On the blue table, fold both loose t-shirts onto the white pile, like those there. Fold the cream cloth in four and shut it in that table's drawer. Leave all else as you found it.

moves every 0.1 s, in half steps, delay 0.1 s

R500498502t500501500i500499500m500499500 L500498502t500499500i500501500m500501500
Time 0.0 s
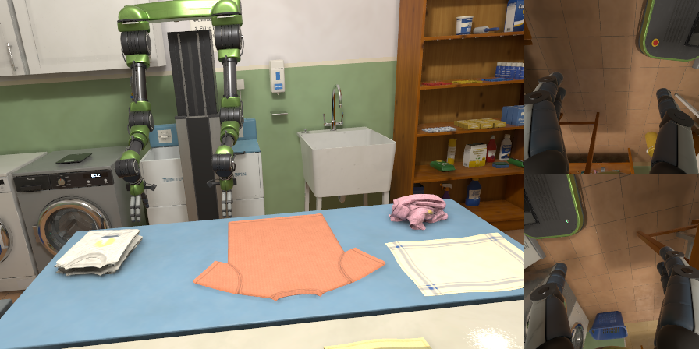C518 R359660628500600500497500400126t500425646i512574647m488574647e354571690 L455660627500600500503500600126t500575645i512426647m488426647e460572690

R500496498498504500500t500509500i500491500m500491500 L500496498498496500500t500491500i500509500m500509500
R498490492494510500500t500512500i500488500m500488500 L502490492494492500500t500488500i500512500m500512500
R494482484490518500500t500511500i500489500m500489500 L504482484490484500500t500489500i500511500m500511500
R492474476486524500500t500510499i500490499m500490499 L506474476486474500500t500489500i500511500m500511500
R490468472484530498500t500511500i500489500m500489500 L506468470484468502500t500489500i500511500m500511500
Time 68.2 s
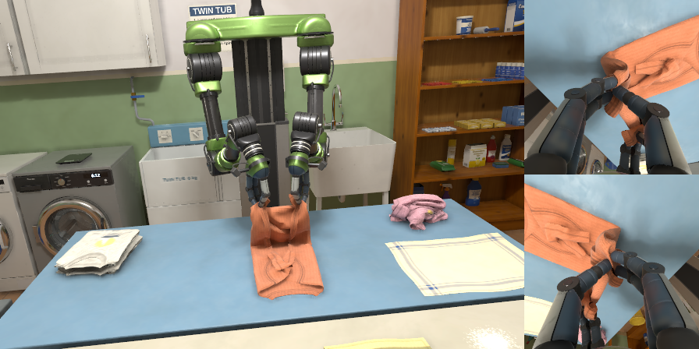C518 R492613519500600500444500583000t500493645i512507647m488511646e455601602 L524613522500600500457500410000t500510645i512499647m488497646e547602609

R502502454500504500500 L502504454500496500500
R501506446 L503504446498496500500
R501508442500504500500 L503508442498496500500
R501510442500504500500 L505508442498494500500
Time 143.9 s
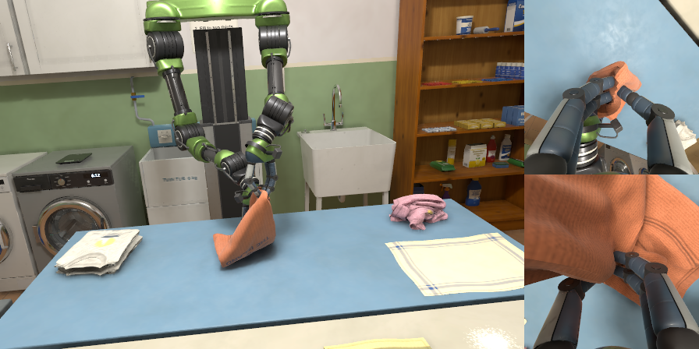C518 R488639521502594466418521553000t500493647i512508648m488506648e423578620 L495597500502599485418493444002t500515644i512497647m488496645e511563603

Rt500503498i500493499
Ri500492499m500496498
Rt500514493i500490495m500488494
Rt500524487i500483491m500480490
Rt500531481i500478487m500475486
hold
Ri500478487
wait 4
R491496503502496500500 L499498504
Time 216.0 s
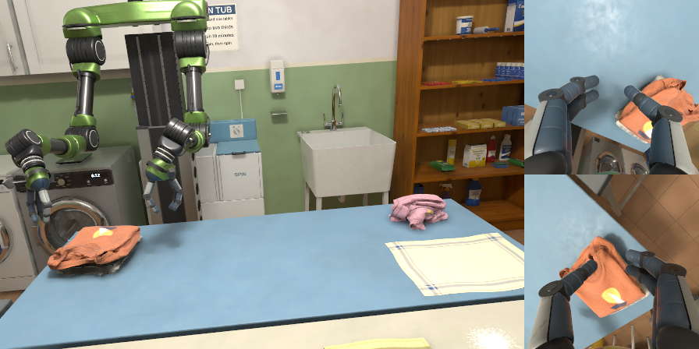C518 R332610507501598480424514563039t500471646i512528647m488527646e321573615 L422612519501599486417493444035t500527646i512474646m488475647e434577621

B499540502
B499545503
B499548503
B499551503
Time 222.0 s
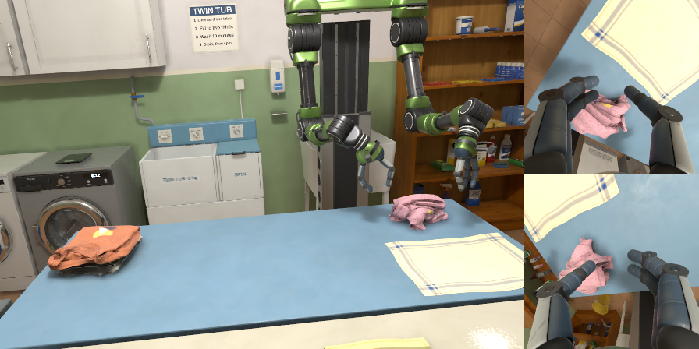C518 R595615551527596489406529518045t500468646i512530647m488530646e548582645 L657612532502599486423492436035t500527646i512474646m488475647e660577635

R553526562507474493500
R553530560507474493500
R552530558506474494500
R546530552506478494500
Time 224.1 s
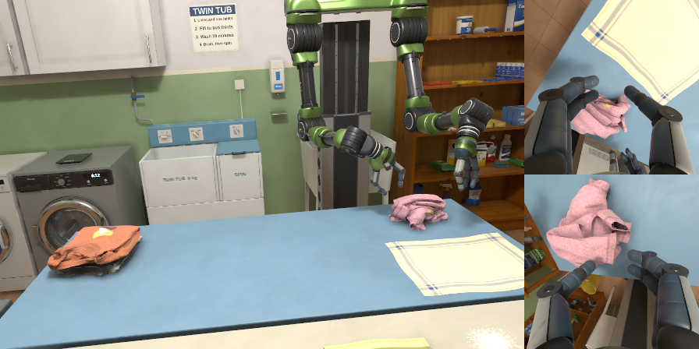C518 R611625568535594503406535497042t500470646i512529647m488529646e549583649 L657612532502599486423492436035t500527646i512474646m488475647e660577635

R494524500495490484500t500503500i500498500m500498500
R494528500496488480500t500510498i500492499m500492499
R494530500496488478500t500496501i500502501m500502501
R496530502496488478500t500496501m500502501
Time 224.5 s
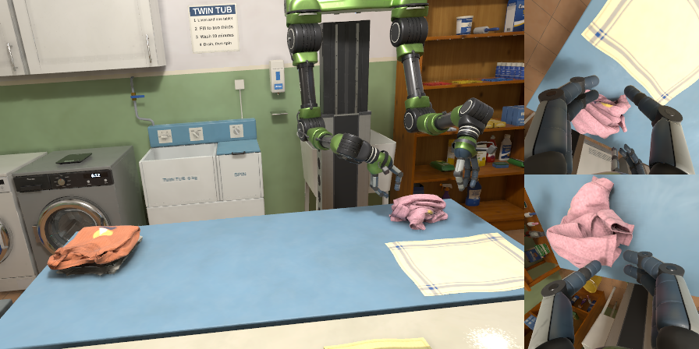C518 R610629568543590503410543491027t500478644i512523646m488523646e549583648 L657612532502599486423492436035t500527646i512474646m488475647e660577635

R496532502496488480500
R498532502494488479500
R498532502494488479500
R502532502495490482500
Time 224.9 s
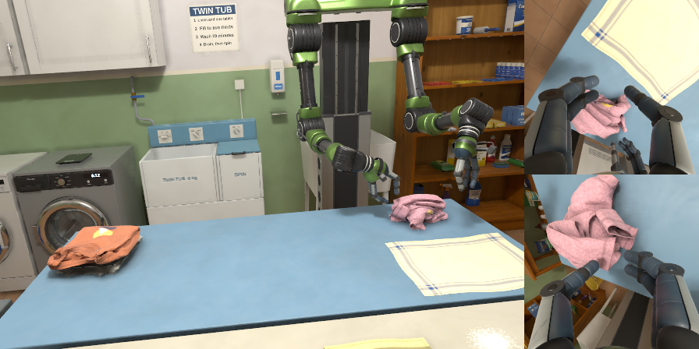C518 R610634568553585504417553484035t500473645i512525646m488526647e548583646 L657612532502599486423492436035t500527646i512474646m488475647e660577635

R506532500497494484500
R512528501497496486500
R520524502499496488500
R526516502499498492500
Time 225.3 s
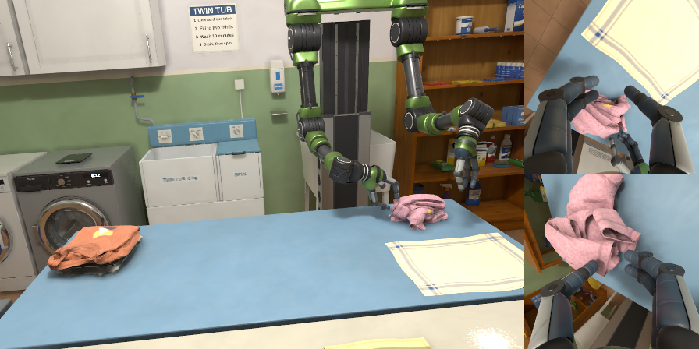C518 R611639567560580505423560480035t500473645i512526646m488526647e549582643 L657612532502599486423492436035t500527646i512474646m488475647e660577635

R530508502498498494500
R528504502
R526500502
R520500502
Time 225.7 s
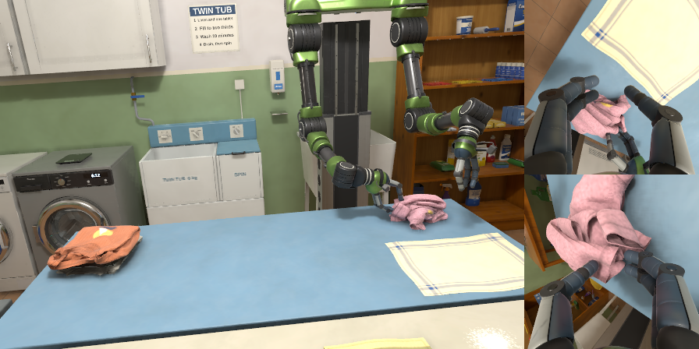C518 R616641567563578505425562478035t500473645i512526646m488526647e550582641 L657612532502599486423492436035t500527646i512474646m488475647e660577635

R514498501
R508498501
hold
hold
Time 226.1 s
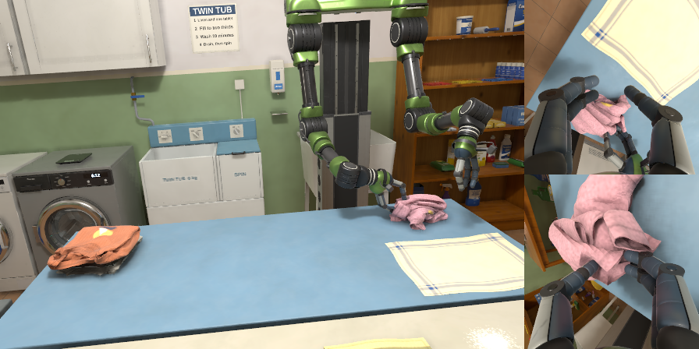C518 R618641567563577505425562478035t500473645i512526646m488526647e550581641 L657612532502599486423492436035t500527646i512474646m488475647e660577635

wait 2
Rt500504500i500496500m500496500
Rt500505500i500495500m500495500
hold
Rt500505500i500495500m500495500
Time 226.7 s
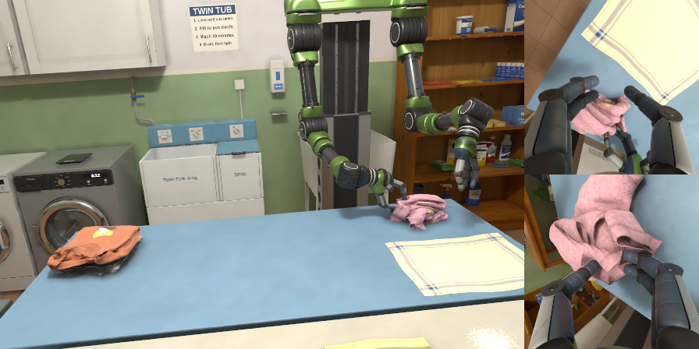C518 R618641567563577505425563478029t500477645i512522646m488522647e550581641 L657612532502599486423492436035t500527646i512474646m488475647e660577635

Rt500505500i500495500m500495500
Rt500505500m500495500
Rt500505500i500495500m500495500
Rt500505500i500495500m500495500
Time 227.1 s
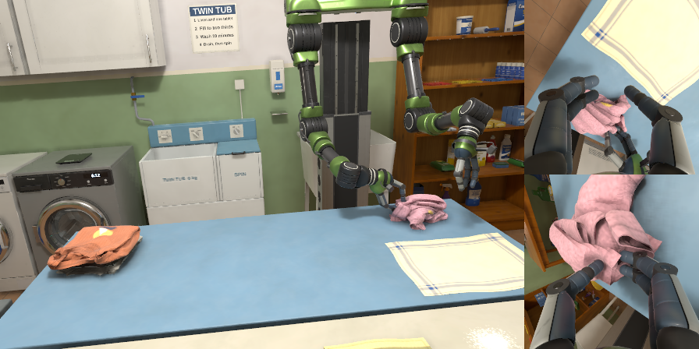C518 R618641567563577505425562478018t500482645i512518646m488517647e550581641 L657612532502599486423492436035t500527646i512474646m488475647e660577635

Rt500505500i500495500m500495500
Rt500505500i500495500m500495500
Rt500505500i500495500m500495500
Rt500505500i500495500m500495500
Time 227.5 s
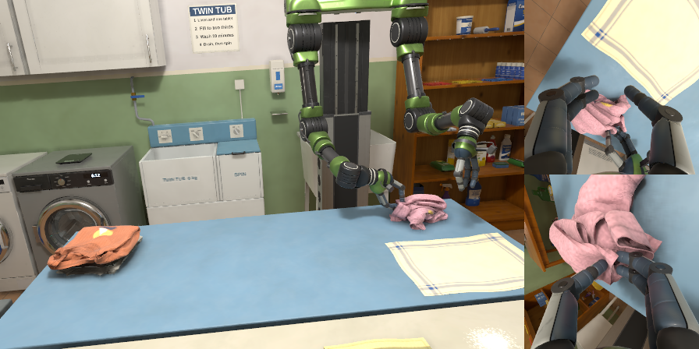C518 R618641567563577505425562478007t500488645i512512647m488512647e550581641 L657612532502599486423492436035t500527646i512474646m488475647e660577635

Rt500505500i500495500m500495500
Rt500505500i500494500m500494500
Rt500506500i500494500m500494500
Rt500507499i500493499m500493499
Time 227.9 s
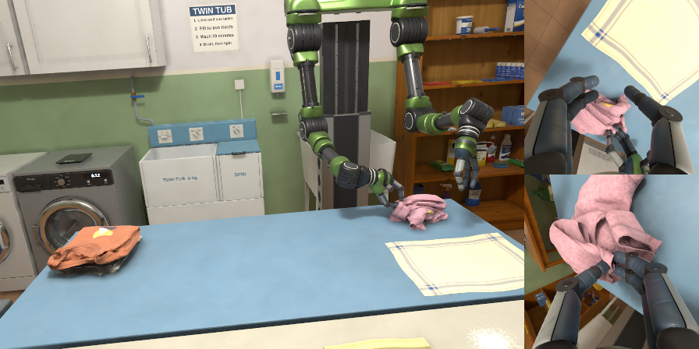C518 R618641567563577505425562478000t500491646i512509648m488508647e550581641 L657612532502599486423492436035t500527646i512474646m488475647e660577635

Rt500502499i500492499m500493499
Rt500510495i500491496m500492496
Rt500521489i500483491m500484492
Rt500530483i500477487m500478488
Rt500531481i500476486m500477487
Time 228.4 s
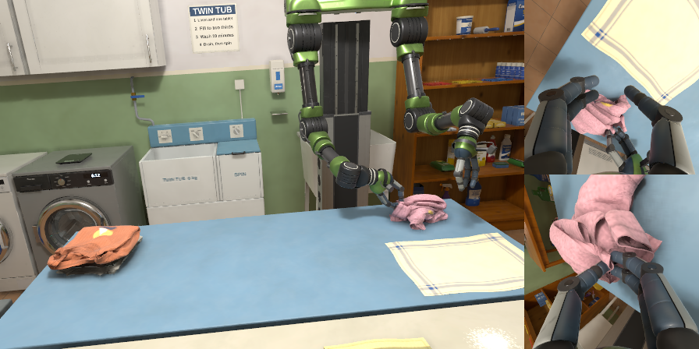C518 R618641567563577505425562478000t500493646i512506648m488504647e550581641 L657612532502599486423492436035t500527646i512474646m488475647e660577635

Rt500529482i500476487
Rm500478488
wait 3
R498488504500502500500 L502496504
R496474504 L504492506500502500500
R492456503498506500500 L507488511500504500500
R490442503496506500500 L509486513498506500500
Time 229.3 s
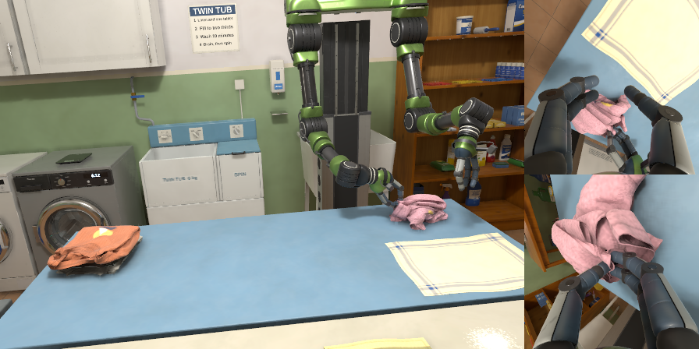C518 R618638567563577504425562479000t500494646i512506647m488503647e550582643 L658611532502599486423492437035t500527646i512474646m488475647e660577635

R488432503494508500500 L509484515498508500500
R486428501494508498500 L509484515500508500500
R482428503496510498500 L509484515500508500500
R480428500496510498500 L511484515
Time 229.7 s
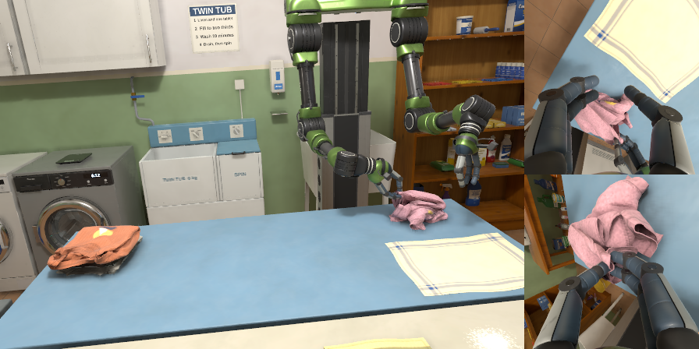C518 R616628567563577499424562480000t500494646i512506647m488503647e548583648 L659609534501599485420492440035t500527646i512474646m488475647e660578636

R478428500494508498500 L511484515498506498500
R478428500494508498500 L509484515498508498500
R476430500492508499500 L507482515496508498500
R474430500492506499500 L507484515496508498500
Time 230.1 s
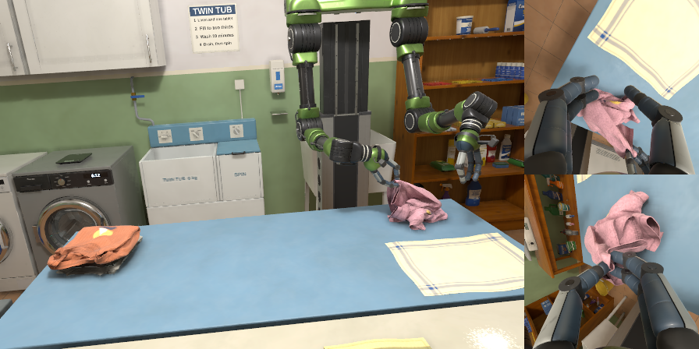C518 R613617567564577494424562483000t500494646i512506647m488503647e547584653 L661607536502599484418492443035t500527646i512474646m488475647e661578637

R472430500490506499500 L507484515496508498500
R470432498490506497500 L507484515494508498500
R468432495490506497500 L507484515494508498500
R466434495490506497500 L507484515494508498500
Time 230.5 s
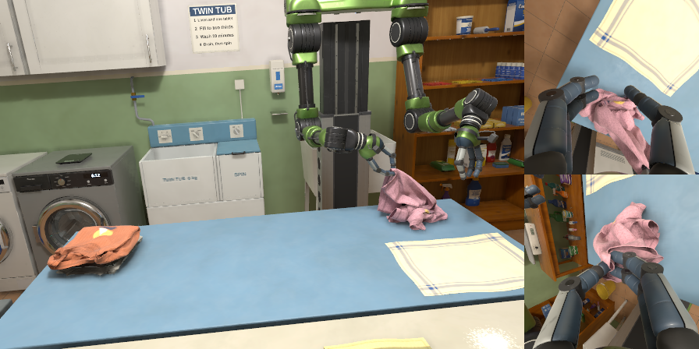C518 R608606566564576488423562482000t500494646i512506647m488503647e546584655 L662604538502598482415492447035t500527646i512474646m488475647e661579638

R464434495490506499500 L507484513494508498500
R462436495490506499500 L507484513494508498500
R462438495490506499500 L505484514494508498500
R460438493490506499500 L505486514494508498500
